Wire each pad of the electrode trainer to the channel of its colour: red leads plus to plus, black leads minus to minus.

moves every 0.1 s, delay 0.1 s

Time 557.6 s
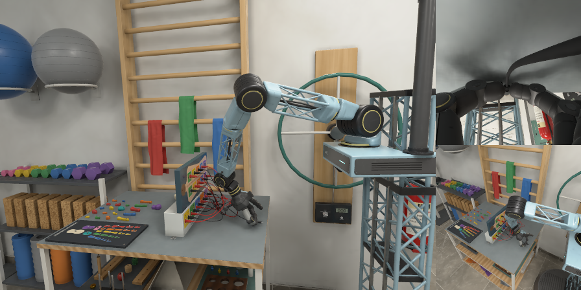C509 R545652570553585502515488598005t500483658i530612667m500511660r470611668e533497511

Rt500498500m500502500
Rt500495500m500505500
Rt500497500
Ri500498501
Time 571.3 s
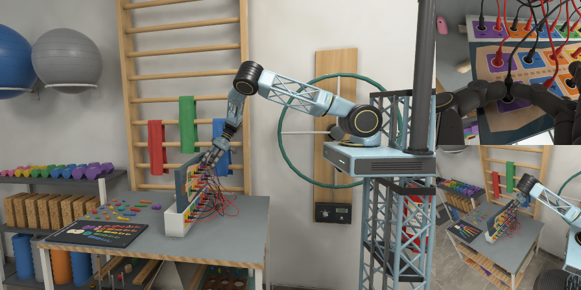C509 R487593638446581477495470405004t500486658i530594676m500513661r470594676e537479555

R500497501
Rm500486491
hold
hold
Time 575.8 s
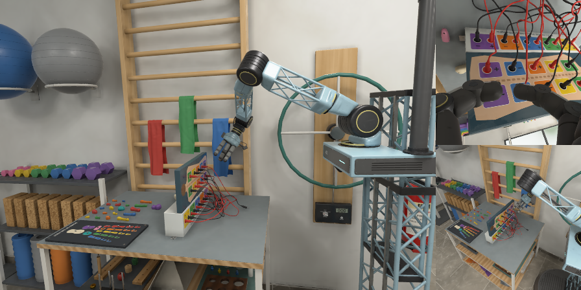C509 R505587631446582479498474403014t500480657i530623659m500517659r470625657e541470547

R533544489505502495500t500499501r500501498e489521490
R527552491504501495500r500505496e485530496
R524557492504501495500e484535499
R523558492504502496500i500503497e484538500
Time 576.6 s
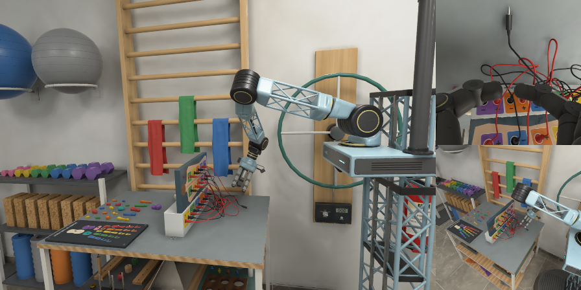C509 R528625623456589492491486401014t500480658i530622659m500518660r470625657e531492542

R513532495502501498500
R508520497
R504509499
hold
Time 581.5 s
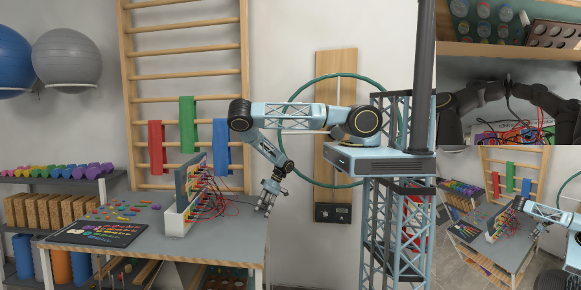C509 R557652612450586493490487401007t500484658i530604671m500514661r470607670e527519554

Rt500498500r500501500
Rt500496500m500504500
Rt500497500i500494503
Ri500493504
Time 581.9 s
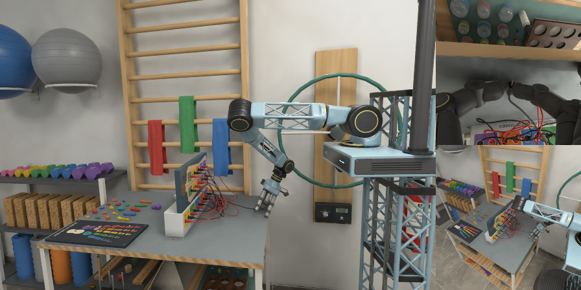C509 R557652612450586493490487401011t500481658i530604671m500516660r470609670e527519554

hold
Ri500492505
Ri500490505
Ri500489506
R500504499i500489506
Ri500488506
Ri500488506
R500499500504496501500i500488506
R499491500504494501500i500487506
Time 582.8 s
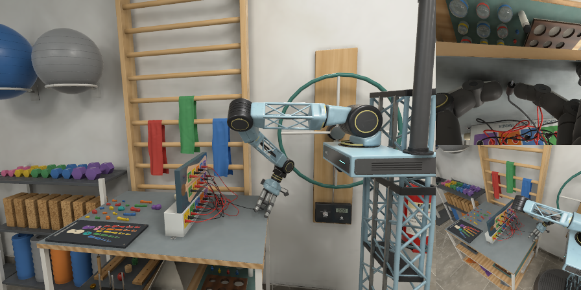C509 R557652612450586493490486401014t500480658i530603673m500517660r470608670e527519554

R499480499502487500500
R497470498499479499500i500491503e501490495
R497470498495471498500i500513494m500501500r500506496e501494501
R497475498493466498500i500516492r500511492e500499504
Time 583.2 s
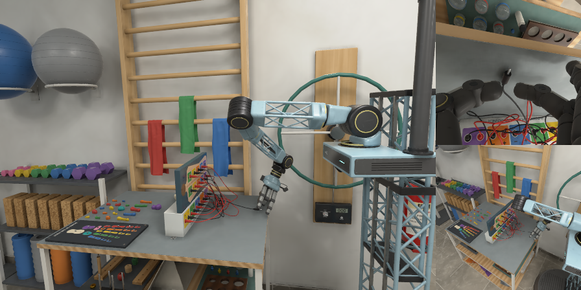C509 R556643611453586482511485402014t500480658i530589678m500518660r470608670e527516553

R497482498493464496500i500523488r500511491e500505503
R497486498493463496500i500518489r500511491e498510497
R497490497494462495500i500516489r500508493
R497491497496462495500i500511491
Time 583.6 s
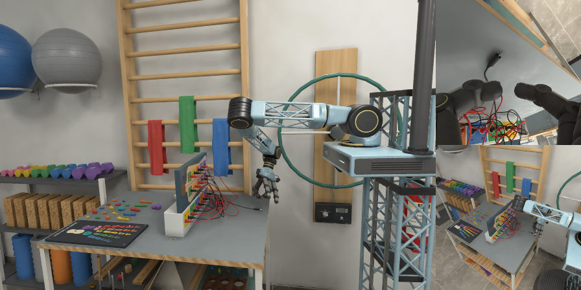C509 R556636609474585455555475421015t500480658i530615665m500518660r470620661e527519552

R496490498497463495500e497510480
R496490498498463495500i500505496e497511475
R497491499500463496500r500501499e498511473
R497491500501462498500e499508471
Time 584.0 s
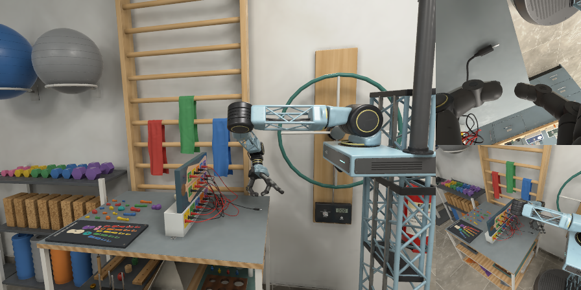C509 R555632608506584446586468460015t500480658i530621660m500518660r470624657e526523543

R498491501501462499500i500503497e499506468
R497490502501462500500e501504466
R497490502501463501500i500501499e501501465
R498492501501463503500e503500463
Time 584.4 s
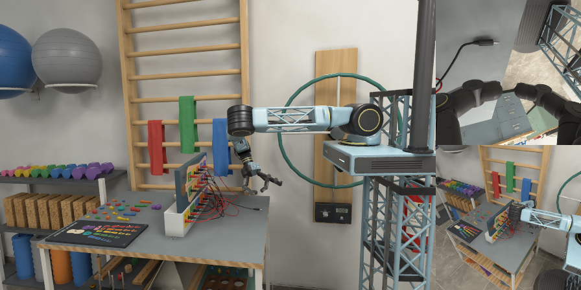C509 R555629609530584456595468502015t500480658i530624657m500518660r470625657e526524534

R497489502501463504500e504492462
R498493502500463505500e505494463
R497495502498463505500e505491469
R498505501497464506500e505495473
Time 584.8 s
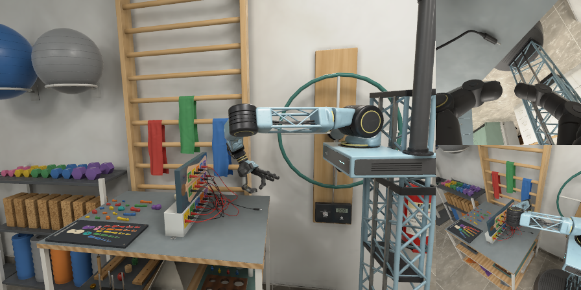C509 R554625611543587476583472549015t500480658i530625657m500518660r470625657e527523520

R497516502496464506500e504499479
R496525502495464505500e504503483
R495529502495467504500e502505488
R495529501495471504500e502506491
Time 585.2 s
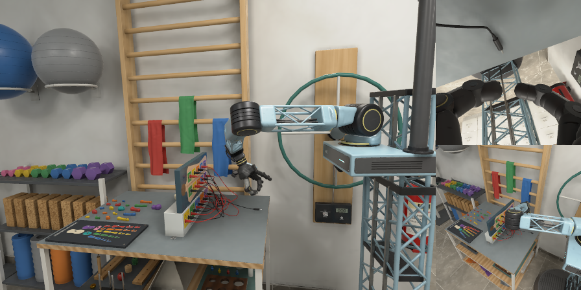C509 R553632612544589495544484588015t500480658i530625657m500518660r470625657e529523510

R496520501496479503500e501502495
R499516501497486502500e500503499
R498505501e500501500
R500502500500498501500
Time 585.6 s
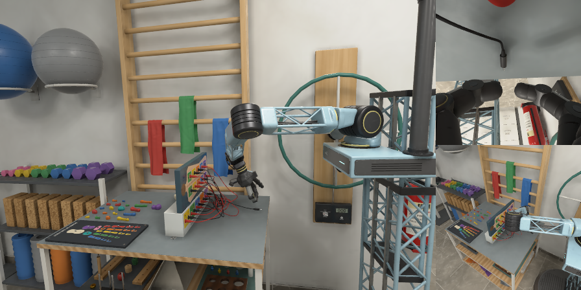C509 R551640613542591501519490598015t500480658i530625657m500518660r470625657e529523510

hold
R500499500
hold
R499502500500500498500
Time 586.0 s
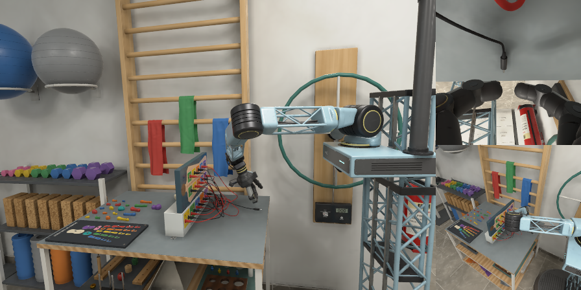C509 R551640612541591502518490598015t500480658i530625657m500518660r470625657e529524509

R497506499499500495500
R495512499498500492500
R494519500498501490500
R494523500499501491500
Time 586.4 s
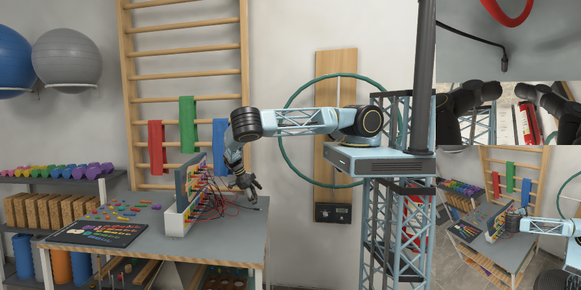C509 R550643612548588500518490598015t500480658i530625657m500518660r470625657e529531511

R497523500
R500520500
R502516500
R501511500
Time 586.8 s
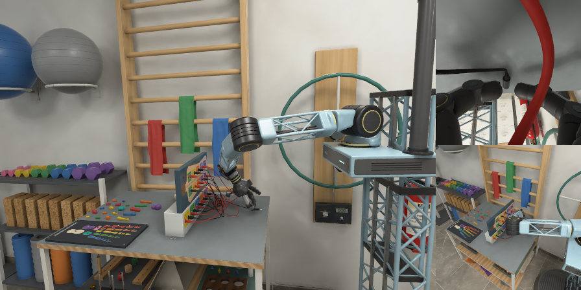C509 R549651612554584499518490598015t500480658i530625657m500518660r470625657e528537513

R500505499
hold
R500502500500500500500
Rt500499502
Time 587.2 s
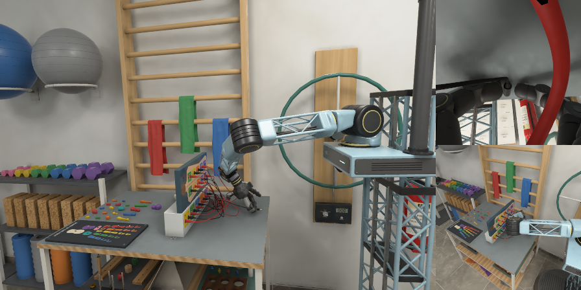C509 R550654612554584499518490598015t500481657i530625657m500518660r470625657e528538513

hold
R500501500
R499500500t500498502
R499501500t500498502
R499502500t500498502
R500503500
Rt500502501m500497500
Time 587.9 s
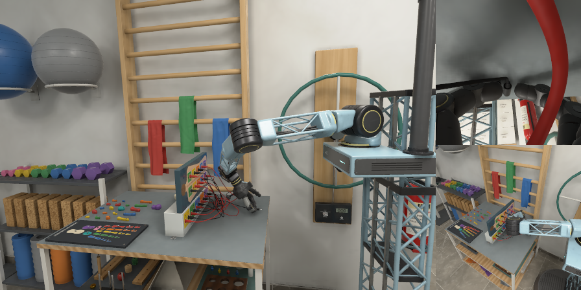C509 R549653612554584499517490598015t500480657i530625657m500518660r470625657e528538514

Rt500504501m500495500
Rm500495500
Rt500503501m500495500
Rt500503501m500495500
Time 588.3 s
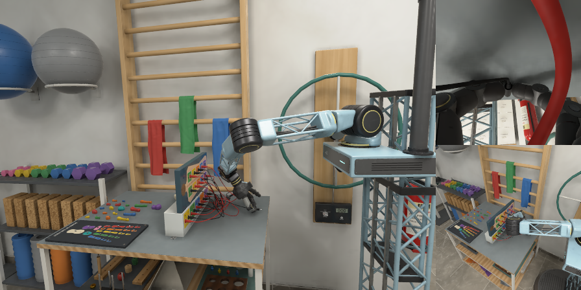C509 R549654612553585499517490598006t500484657i530625657m500514660r470625657e528538513

Rm500495500
Rt500499500i500499501m500497498r500499501
Rt500501499i500493506m500495497r500493506
R501501501e501504497
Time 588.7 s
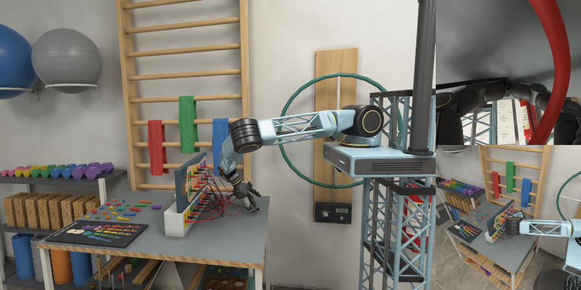C509 R549653612553585499518490598005t500484657i530624658m500512660r470624658e528538513

R501497501t500503499i500493506m500495497r500493506
R501493500i500492506r500492506
R500489500i500492506m500496498r500492506
R500489500t500502499i500493505m500498499r500492505
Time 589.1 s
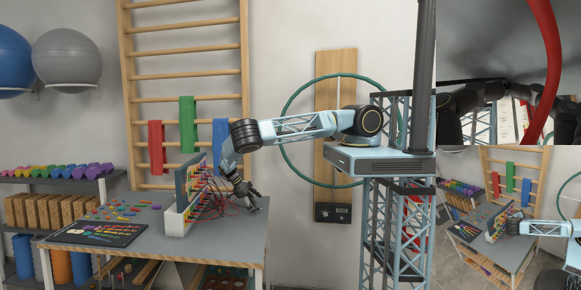C509 R549651612553584499518490598005t500483658i530614665m500511660r470614666e528537513

Ri500494504
R500498500i500497502
hold
hold
hold
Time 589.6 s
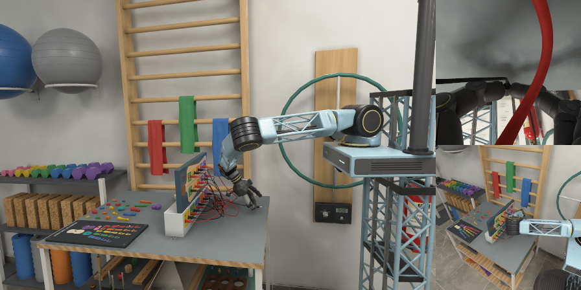C509 R549650612554584499518490598005t500483658i530610668m500511660r470609669e528536512

R502493502500500501500t500503499i500501499m500497499r500502499
R503485504500499503500t500505498i500498501m500493497r500499501
R506472508501499505500t500507496i500495503m500490495r500495503e499476498
R510462510501499505500i500492505r500492505
R516456512501500504500t500507496i500492505r500492505e501469498
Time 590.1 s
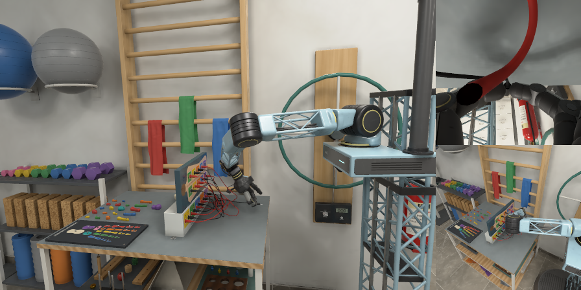C509 R550644614550586500517490598004t500484658i530608669m500511660r470608669e528531512

R519454513500499501500i500493504r500492504
R523455513500499498500t500509495m500487493
R523456512500499497500t500510494i500496502m500485492r500496502
R523460511500499496500t500512493i500497501m500483490r500497501e501484502
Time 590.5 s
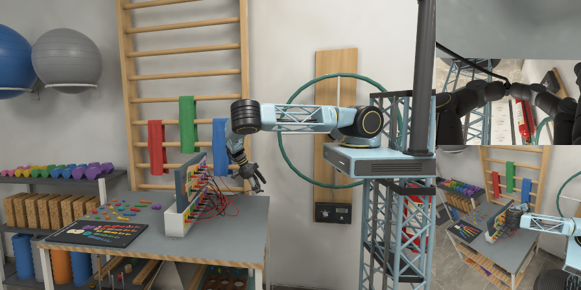C509 R559624619548588501516490598004t500484658i530600674m500511661r470598675e529516513

R521466509499499496500t500513492i500497501m500481488r500497501
R515477506499499496500t500514491i500497501m500479487
R510486504i500497501m500480487e501486505
R505493502t500511493i500497501m500483490r500499501
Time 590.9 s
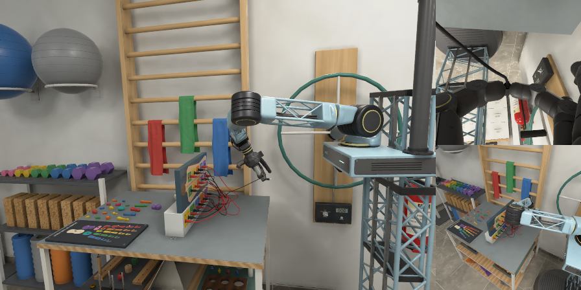C509 R566612622551586501514490598004t500484658i530596676m500511661r470595676e529510514

R502497501500500499500t500508494i500496501m500488493r500497501
Rt500507495i500498501m500490494r500498501
Ri500500501r500499500
Ri500502500r500501500
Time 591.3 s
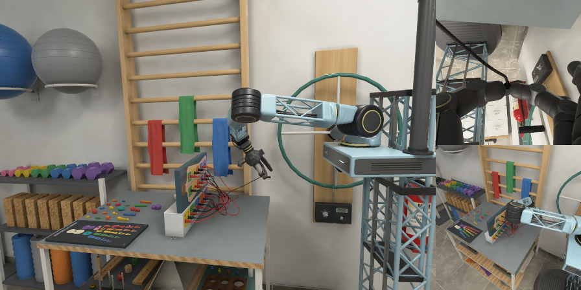C509 R567610623552585501514490598004t500484658i530592677m500511661r470593677e529509514

R498499499500502500500t500509494m500488493r500502500
R495498497500507501500m500487493
R489496494500515503500
R484494491500524504500
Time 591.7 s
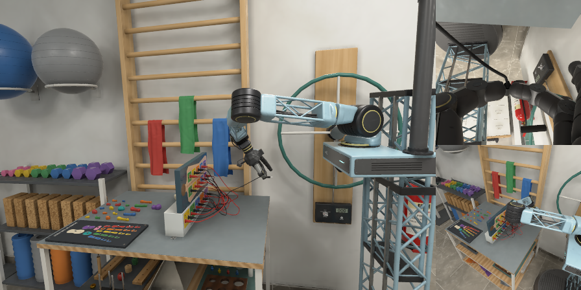C509 R566610622552586498520490597004t500484658i530594677m500511661r470595677e529508516

R478491488500530506500t500510494m500486492e499489520
R476490487500533506500t500512493m500483490r500500499e499489519
R475490487501535506500t500513491m500481488e500488517
R475490487501536506500t500515490m500478486e501487515
